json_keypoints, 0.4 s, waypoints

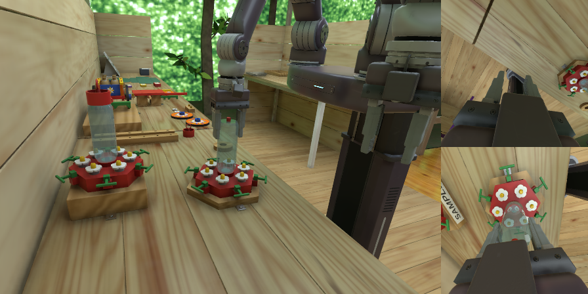R 398 57 175, 0 0 -100, -99 -15 0, 58. L 237 423 267, 0 1 -100, 57 -82 0, 44. Base. Camera 564 734 405, -20 -91 -37, -98 20 4
{"right": {"points": [397.0, 56.7, 294.7, 436.1, 62.6, 174.9, 359.0, 51.0, 174.5]}, "left": {"points": [236.7, 422.5, 386.8, 255.3, 397.0, 266.7, 218.9, 449.3, 266.9]}, "base": [0.0, 0.0, 0.000]}

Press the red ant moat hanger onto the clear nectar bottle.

{"right": {"points": [396.5, 56.2, 302.8, 441.3, 62.1, 182.9, 352.0, 50.2, 182.8]}, "left": {"points": [235.6, 421.8, 387.3, 255.0, 396.0, 267.4, 218.5, 448.3, 267.2]}, "base": [0.1, -0.1, 0.000]}
